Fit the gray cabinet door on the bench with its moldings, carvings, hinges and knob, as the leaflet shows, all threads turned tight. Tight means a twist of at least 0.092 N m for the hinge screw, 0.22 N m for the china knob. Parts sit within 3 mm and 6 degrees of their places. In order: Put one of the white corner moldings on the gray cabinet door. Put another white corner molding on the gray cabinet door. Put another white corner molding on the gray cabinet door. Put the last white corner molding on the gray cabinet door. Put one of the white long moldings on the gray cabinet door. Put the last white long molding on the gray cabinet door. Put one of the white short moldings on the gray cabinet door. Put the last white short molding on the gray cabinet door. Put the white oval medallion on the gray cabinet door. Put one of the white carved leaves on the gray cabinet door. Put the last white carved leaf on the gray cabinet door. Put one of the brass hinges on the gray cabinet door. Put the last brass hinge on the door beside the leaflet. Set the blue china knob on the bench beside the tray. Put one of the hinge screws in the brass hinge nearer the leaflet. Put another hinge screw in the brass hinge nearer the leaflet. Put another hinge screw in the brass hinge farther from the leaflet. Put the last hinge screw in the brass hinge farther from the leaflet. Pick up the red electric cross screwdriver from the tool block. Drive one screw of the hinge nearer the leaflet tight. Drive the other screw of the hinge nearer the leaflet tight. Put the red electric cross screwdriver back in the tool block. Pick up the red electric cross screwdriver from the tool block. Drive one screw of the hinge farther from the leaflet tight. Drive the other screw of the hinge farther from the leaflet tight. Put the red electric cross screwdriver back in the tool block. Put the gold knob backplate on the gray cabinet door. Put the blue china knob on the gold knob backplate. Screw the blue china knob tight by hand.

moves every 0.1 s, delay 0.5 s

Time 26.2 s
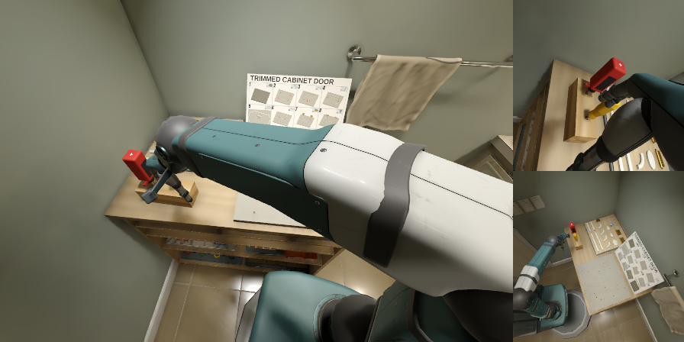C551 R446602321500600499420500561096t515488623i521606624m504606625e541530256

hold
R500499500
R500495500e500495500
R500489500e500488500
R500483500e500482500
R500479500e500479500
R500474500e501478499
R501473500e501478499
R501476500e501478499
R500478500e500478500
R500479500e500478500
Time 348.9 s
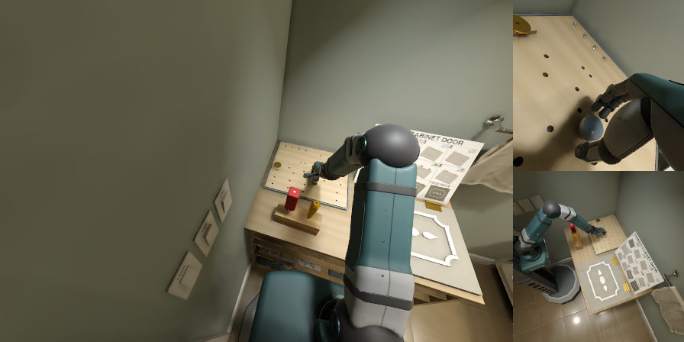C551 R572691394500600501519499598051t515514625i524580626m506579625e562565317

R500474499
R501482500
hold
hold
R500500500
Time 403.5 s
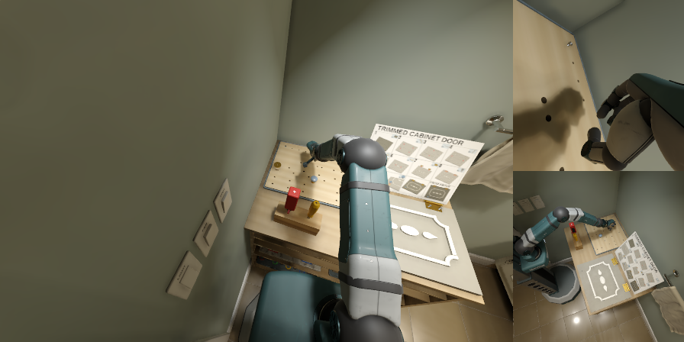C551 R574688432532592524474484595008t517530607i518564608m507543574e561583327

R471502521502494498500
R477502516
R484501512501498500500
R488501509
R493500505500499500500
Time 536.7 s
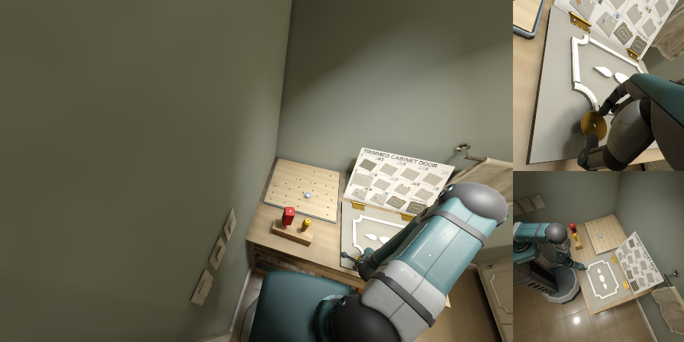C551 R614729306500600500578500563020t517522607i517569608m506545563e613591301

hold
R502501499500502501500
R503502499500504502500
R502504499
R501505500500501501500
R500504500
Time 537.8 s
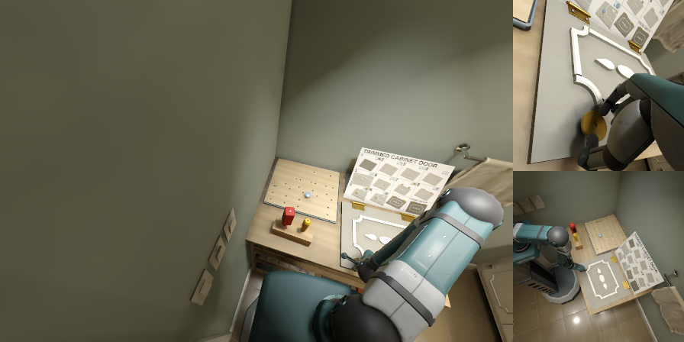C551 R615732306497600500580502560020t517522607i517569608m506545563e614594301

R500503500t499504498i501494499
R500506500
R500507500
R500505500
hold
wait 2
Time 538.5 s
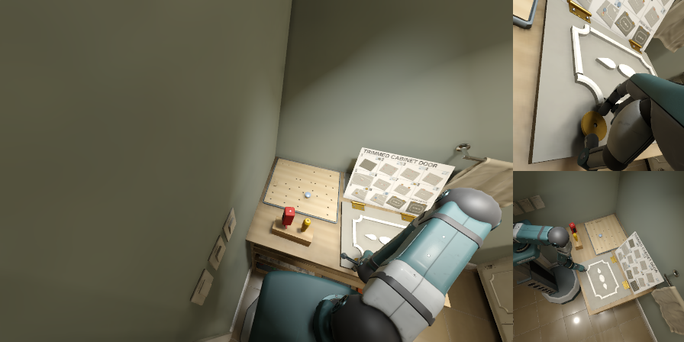C551 R615733306497600500580502560020t517522607i517569608m506545563e615595301

Rt500502499i501497499
Rt501500500i501500500
Rt500498500i500502500
Rt499495500i499505500
Rt498492501i498511499m500499503
Rt499496500i498511499m500500506
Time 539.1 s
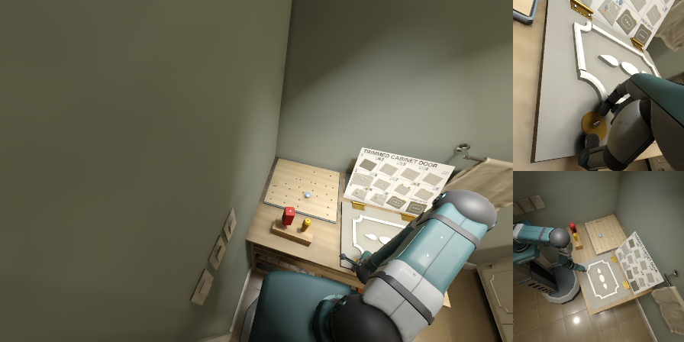C551 R615735306497600500580502560020t516522607i517569609m506545563e615598301

Ri499510499m500499507
Ri499506499m500500506
Rt501501499m500500505
hold
R500498500i500500501m500500502
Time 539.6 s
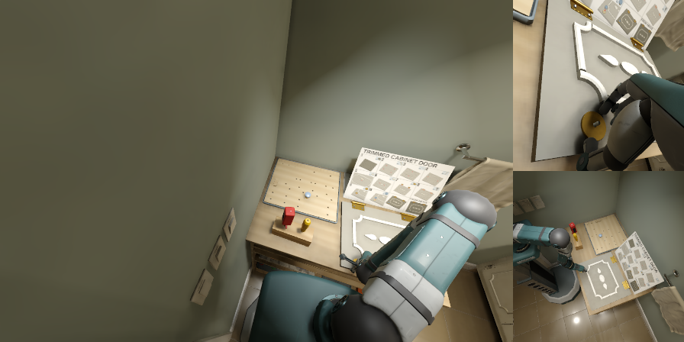C551 R615735306497600500580502560030t515515608i516576608m506544566e615598301

R500494500i500499500
R500487500i500497500
R500481500i500497500
R500478500
R500478500
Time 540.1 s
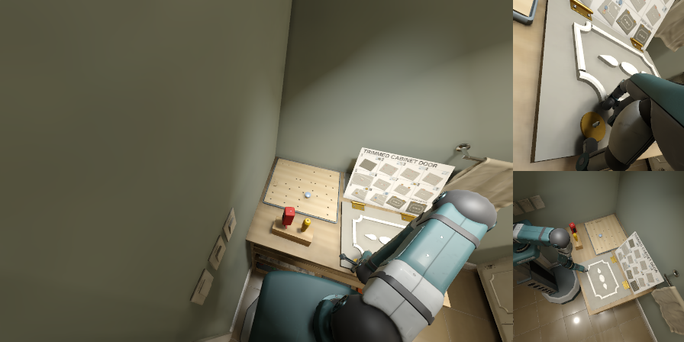C551 R615735306497600500580502560031t516517607i516581607m506544573e615597301

R500483500i500499500
R500492500
hold
hold
hold
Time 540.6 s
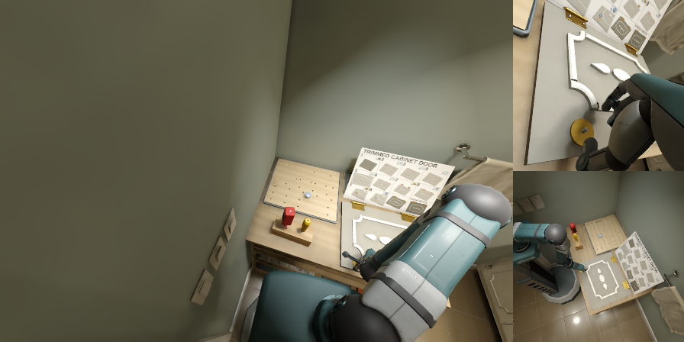C551 R615726306497600500580502560029t516517607i516578607m506544574e613587299

hold
Rt500498504i500503506m500500505
Rt503491512i501512514m499505523
Rt500482516i503521516m498528544
Rt497476512i505522510m499552544
Rt499481505i506514503m499555526
Rt499489500i505505500m503538507
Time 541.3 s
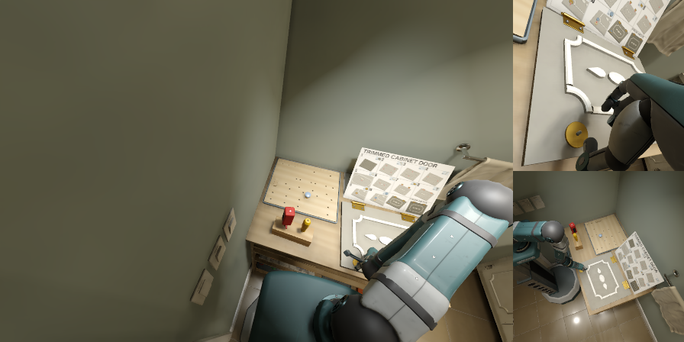C551 R615724306497600500580502560029t516517607i516578608m506544574e612585299

Rt500496499i503501500m502517500
hold
R499499501t499506501i501495501m500493500
R496499507500497500500t499511501i500488501m500488500
R492498516500494500500t500515501i500487501m500489500
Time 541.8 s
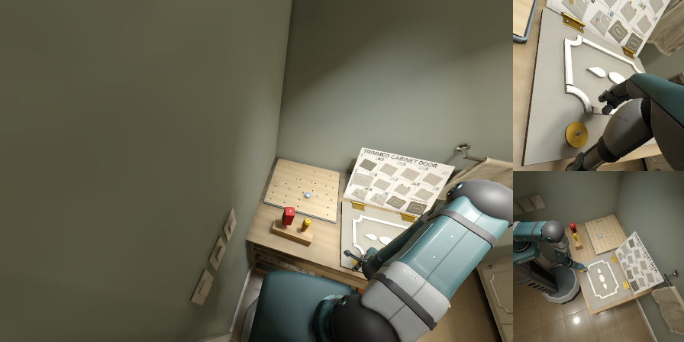C551 R615724306497600500580502560096t516489624i522605624m505600626e612585299

R487497527500491500500t500512500i500489500m500488500
R483496536500488500500t500511500i500490500m500488500
R478495543500485499500t500510500i500490500m500488500
R476495547500485499500t500506500i500497500m500495500
R475495550501485500500t500504500i500496500m500496500
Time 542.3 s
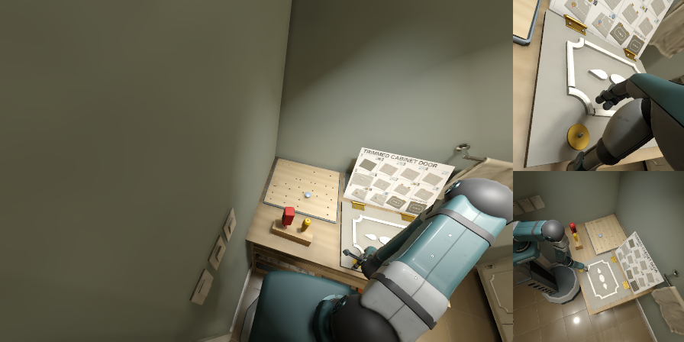C551 R613723308497600500578502562085t515496624i523596626m506597625e611585300

R474495550501486500500t500503500i500499500
R474495550501486500500t501513499i500493500m500493499
R474495550500487500500t500504499i500498499m500497499
R474496550500488500500t500498500m500501500
R474496549501489500500
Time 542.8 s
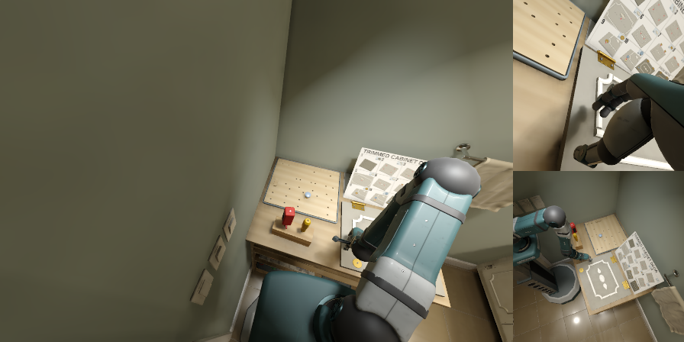C551 R604721328498600499561502579056t515511625i523583626m506582626e598581310

R474497549501489500500i500501500
R474497549501490500500
R474498549500491500500
R475499548500492500500
R477499543501493500500
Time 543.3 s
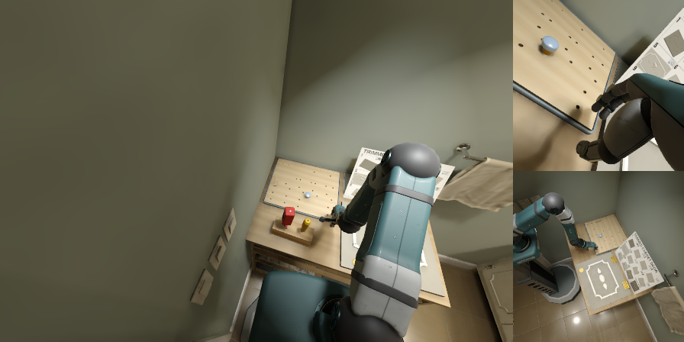C551 R590719357499600499539501592050t515515624i523580625m506579625e579578320

R480500537501494500500
R485501530501495500500
R488501523501497500500
R491501516501498500500
R493500512500498500500
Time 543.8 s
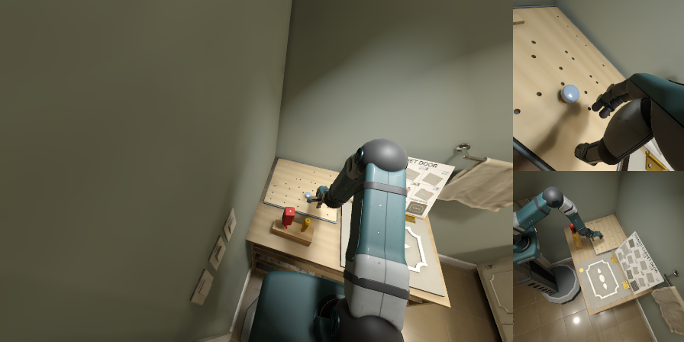C551 R579718379500600499525501597051t515514624i523580625m506580625e570581325

R496500507
hold
hold
hold
R500512500
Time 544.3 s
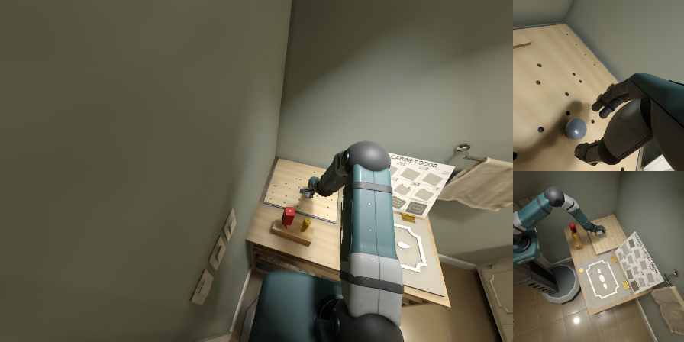C551 R572718392500600500518500598051t515514624i523580625m506580625e564585328

R501523501
R501524501
R500518501
R500512500
R500507500
hold
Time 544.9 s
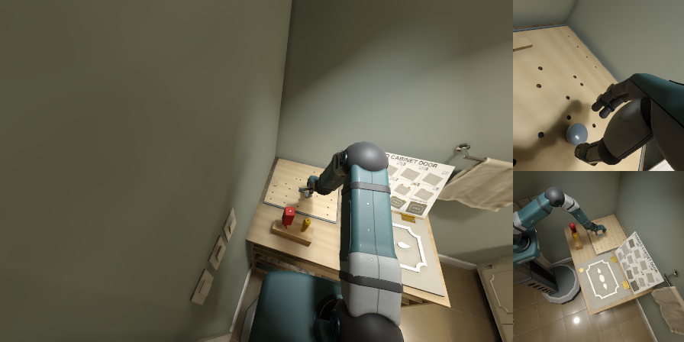C551 R572722394500600499518501598051t515514624i523580625m506580625e564590330

hold
hold
Rt500506500i500495500m500495500
hold
Rm500495500
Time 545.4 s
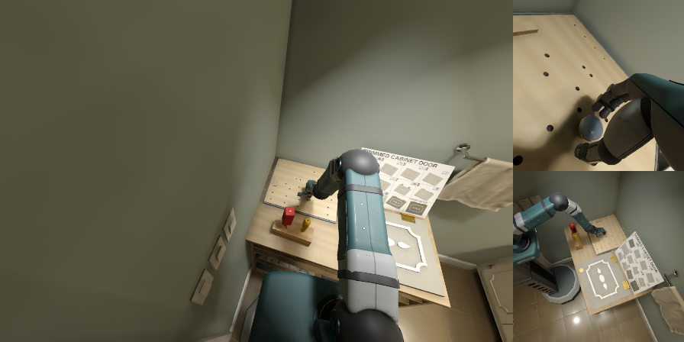C551 R572729394500600499518501598051t515514624i523580625m506580625e564595331

Rt500504500i500496500m500495500
Rt500504500i500496500m500495500
Rt500504500i500496500m500495500
Rt500504500i500496500m500495500
Rt500504500i500496500m500495500
Rt499504500i500496500m500495500
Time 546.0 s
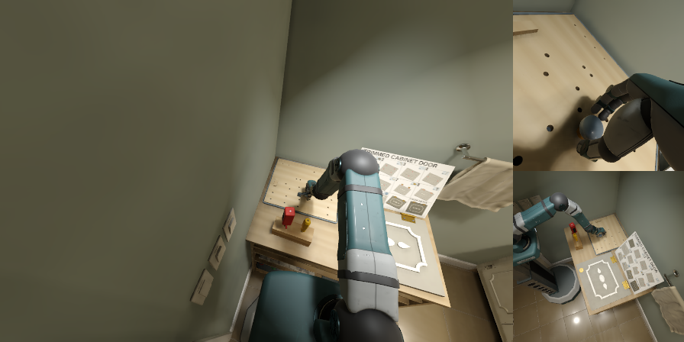C551 R572729394500600500518500598041t515519624i523575625m506575625e564595331

Rt499500500i500496500m501500500
Ri500496501
Rt500504499i501500500m500498499
Rt501511498i500498499m499494498
Rt502514497i499497498m499493498
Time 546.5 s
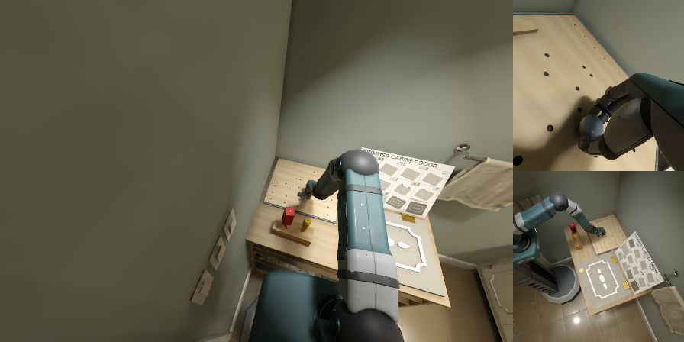C551 R572729394500600500518500598029t516524625i523569625m506568626e564595331

Ri499496499
Rt501512497i499495499
hold
Rm500493498
hold
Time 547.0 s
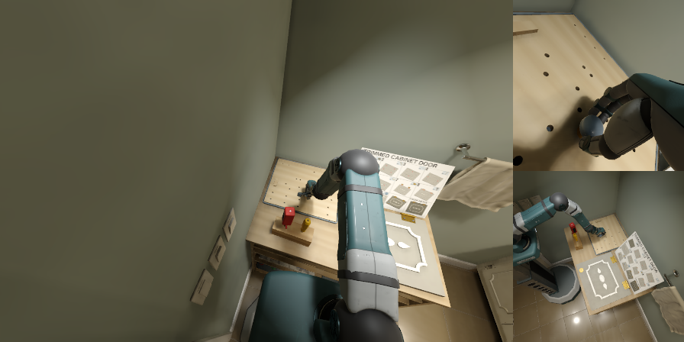C551 R572729394500600500518500598027t515525624i524567625m506567625e564595331

R500498500t500513497i499494498
R500494500
R501488499
R502482497t500514497
R506482487500502500500m500492497
R514484472500504500500
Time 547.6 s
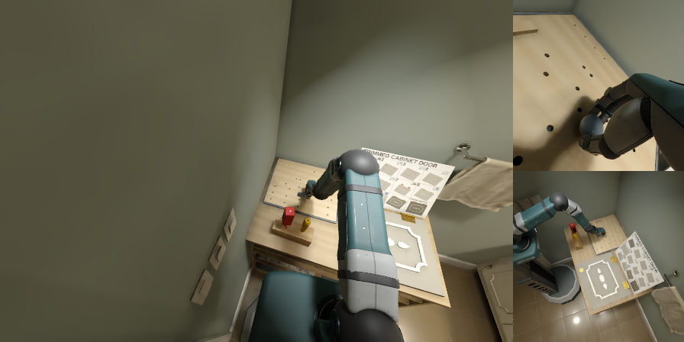C551 R572729394500600500518500598026t516526624i524567625m506567625e564595331

R520488459500506500500
R523491453500507500500t501516496i499493499
R524494451500508500500m500491497
R525495450500508500500
R525496449499509500500
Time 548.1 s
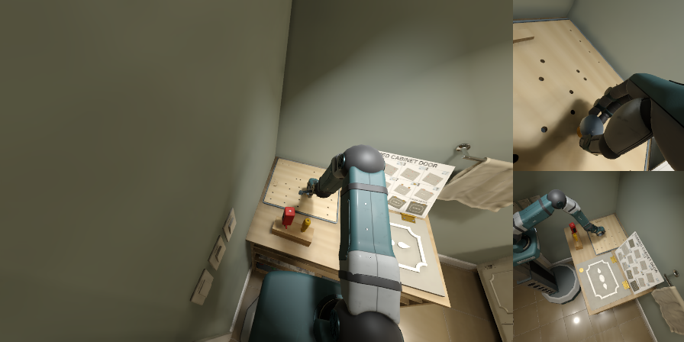C551 R574722390500600500520500598026t515526624i523567625m506567625e566586328

R526496449499510500500
R526497449499511500500
R526497450500511500500
R526498450500512500500
R526499449499513500500
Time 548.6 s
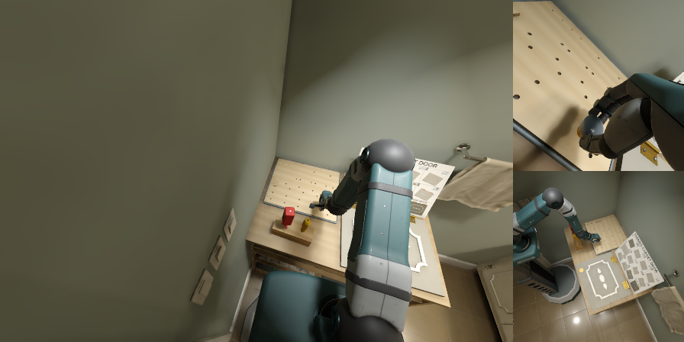C551 R584718368500600501531499595026t515526624i523567625m506566625e573579323

R527500448499513500500
R526500448499514500500
R525501451500515500500
R524503454500514500500
R520504460499512500500
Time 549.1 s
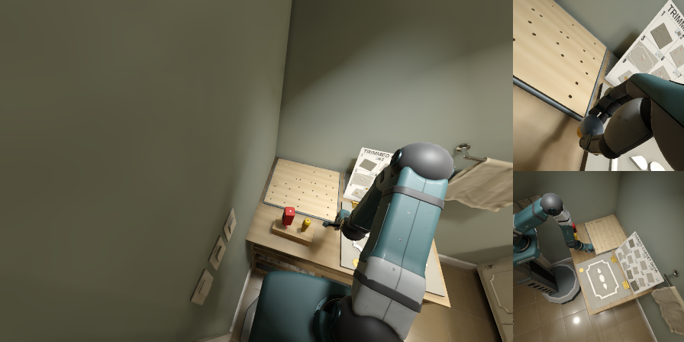C551 R598716339499600501551500586026t515526624i523567625m507566625e589575313

R516505468499510500500
R512506478500507499500
R507509486500504499500
R504510493500502500500
R502510497
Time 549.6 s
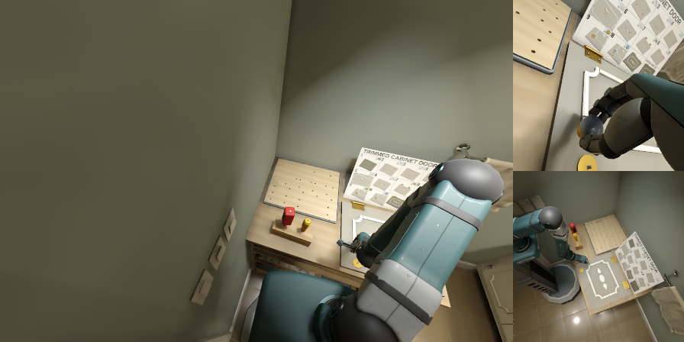C551 R609717317499600500570500572026t515526624i523567625m507566625e602577304

R501506499
R500503500500500500500
hold
hold
hold
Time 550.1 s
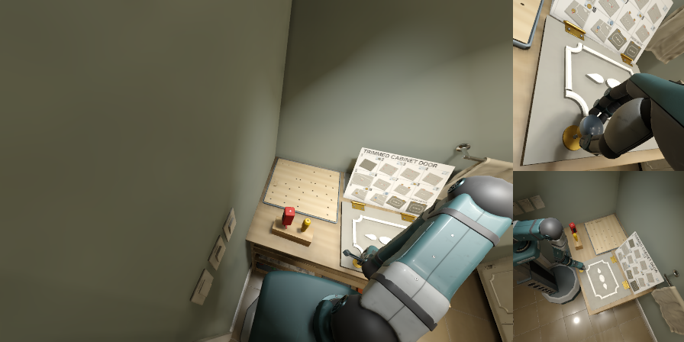C551 R614720306500600500578500563026t515526624i523567625m507566625e611582299

R500501500500498499500
R499503500499497498500
R499504500
R500504500
R500504499
R500504499
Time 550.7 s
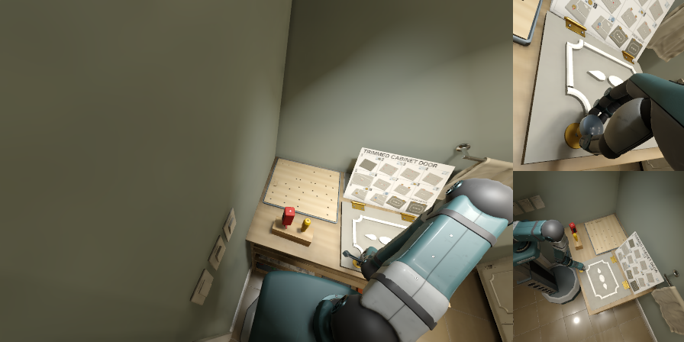C551 R614722306500600500578500563026t515526624i523567625m507566625e611584299

hold
hold
R500500500
hold
hold
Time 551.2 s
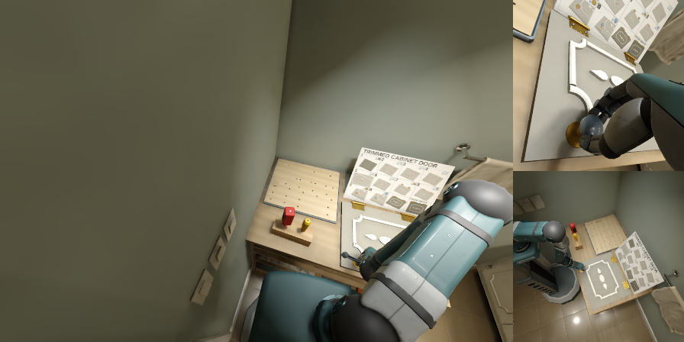C551 R614724306501600499576500565026t515526624i523567625m507566625e612587300

R500501500
R500503500
R500503500
R500502500
R500501500
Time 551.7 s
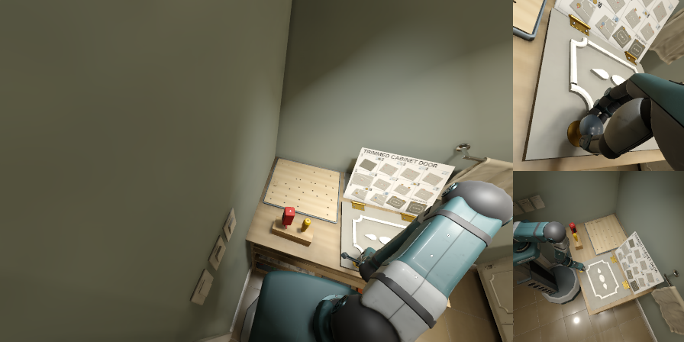C551 R614725306501600499576500565026t515526624i523567625m507566625e612587300

hold
hold
Rt500508498i500496499m500496498
Rt500501500i500500501m500499500
Rt500498500i500502500m500502500
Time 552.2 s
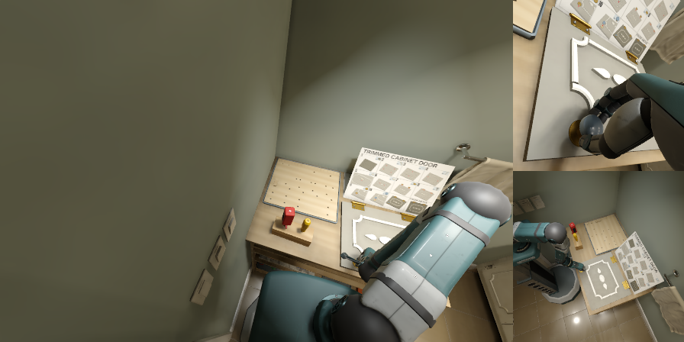C551 R614726306501600499576499565028t515525625i524568626m507567626e612589300

Rt500496500i500504500m500504500
Rt500491499i500509499m500510499
Rt500493500
Rt500496500i500505500m500505500
Ri500501500
R500500501494491498500
R499500503484475494500
R498500505478463492500
R497500505476459492500
R496500503477457492500
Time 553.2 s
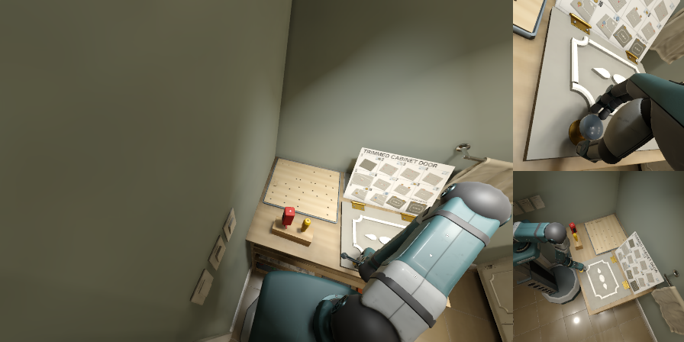C551 R614726306501600499576500565045t515517624i524577625m507577625e612589300

R496500502478456493500
R496501501479456493500
R496501501480456494500
R496501499481456495500
R497501498482456496500
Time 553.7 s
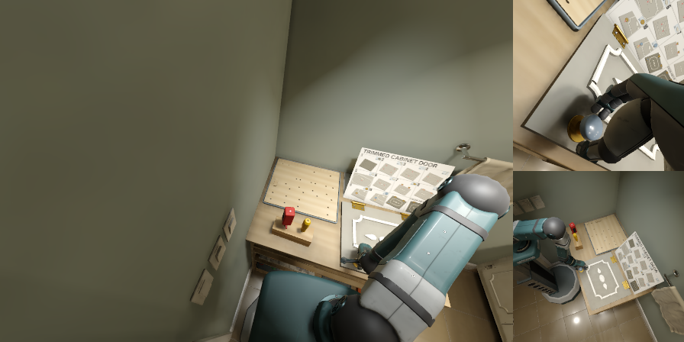C551 R614726307517595476541515590045t515517624i524577625m507577625e608584303

R497501498483456497500
R498501497484456498500
R499501497486456499500
R500500496487457500500
R501500496488458501500
